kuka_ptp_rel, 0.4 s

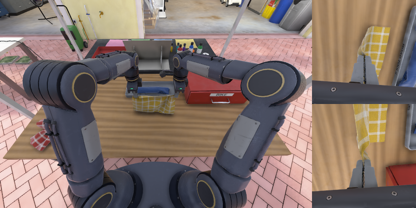R joints -11 34 10 83 -26 73 -61, 507 -119 197, 0 0 -100, 100 0 0, 2. L joints -36 36 -29 82 -3 69 103, 507 117 197, 0 0 -100, 100 0 0, 2. Torso joints 466. Base. Head 0 52. Camera 49 0 693, 62 0 -78, 0 -100 0

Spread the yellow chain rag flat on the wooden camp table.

R: PTP_REL {A1 0.45, A2 -2.74, A3 -0.52, A4 11.77, A5 -1.05, A6 -8.48, A7 3.47}
R: GRIP(0.0)
L: PTP_REL {A1 -2.11, A2 -2.47, A3 -0.60, A4 11.55, A5 -1.01, A6 -8.70, A7 1.91}
L: GRIP(0.0)
